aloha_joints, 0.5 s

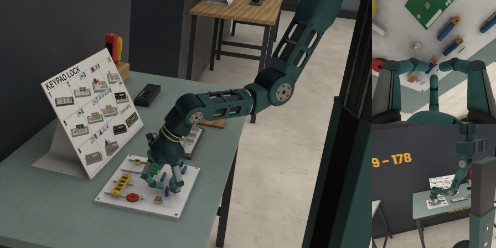R joints -18 19 71 -16 -62 -148, 500 116 24, -14 2 -99, -98 17 14, 25, tips 0 -21 137, 18 10 136, -18 10 136. Torso joints 817. Base. Camera 741 1282 744, -21 -89 -40, -98 19 9
[-0.311, 0.323, 1.240, -0.283, -1.079, -2.588, 0.17, 0.000, -0.021, 0.137, 0.018, 0.010, 0.136, -0.018, 0.010, 0.136, 0.817, 0.000, 0.000, 0.000]

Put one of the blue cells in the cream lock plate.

[-0.313, 0.333, 1.178, -0.293, -1.027, -2.557, 0.16, 0.000, -0.019, 0.137, 0.018, 0.011, 0.137, -0.017, 0.010, 0.136, 0.817, 0.000, 0.000, 0.000]
